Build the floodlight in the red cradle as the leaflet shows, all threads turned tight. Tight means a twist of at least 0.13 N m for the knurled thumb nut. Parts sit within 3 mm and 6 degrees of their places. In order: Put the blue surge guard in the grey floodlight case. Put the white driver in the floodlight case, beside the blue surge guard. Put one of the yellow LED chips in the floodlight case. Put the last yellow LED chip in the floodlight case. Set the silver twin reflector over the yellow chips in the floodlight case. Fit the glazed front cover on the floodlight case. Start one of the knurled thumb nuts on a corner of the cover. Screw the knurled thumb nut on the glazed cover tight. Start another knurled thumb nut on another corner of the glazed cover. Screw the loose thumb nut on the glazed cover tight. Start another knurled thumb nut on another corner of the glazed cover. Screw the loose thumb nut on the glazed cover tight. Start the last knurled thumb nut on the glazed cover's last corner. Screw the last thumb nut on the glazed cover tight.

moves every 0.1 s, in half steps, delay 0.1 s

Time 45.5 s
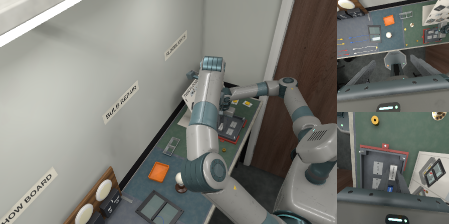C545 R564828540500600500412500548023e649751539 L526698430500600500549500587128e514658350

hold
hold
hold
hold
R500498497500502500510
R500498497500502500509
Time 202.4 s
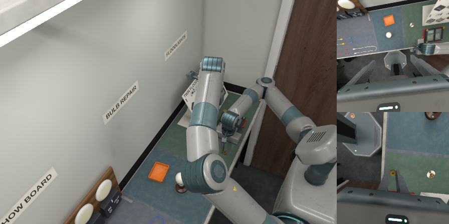C545 R560809479499600499413500548020e621747538 L526698429500600500549500587128e515659350

R590498659503418500500
R590498659503416500500
R590498659503416500500
R590498659503416500500
R591496660503416500500
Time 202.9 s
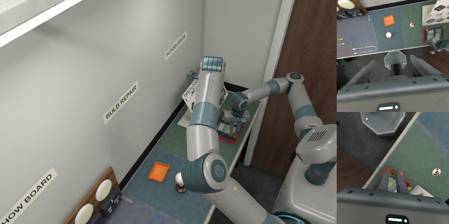C545 R577809510500600499400500495020e657743539 L527698430500600500549500587128e514658350

R590496659503418500500
R587496653503420500500
R580498640503426500500
R565500613503440500500
R548502582503454500500
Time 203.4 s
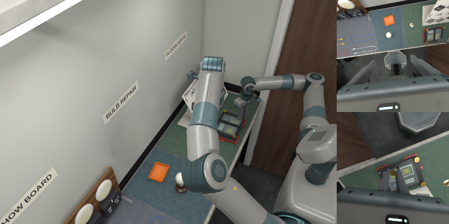C545 R594808541500600499417500444020e679741533 L527698430500600500549500587128e514659350

R530504552501470499500
R517504528
R507504513500492500500
R504502504
hold
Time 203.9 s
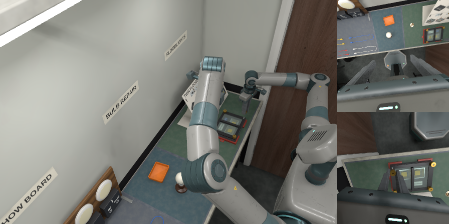C545 R601810553500600500431500428020e683740531 L526698430500600500549500587128e514659350

hold
hold
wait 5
R500508497
R501522496
R501538496
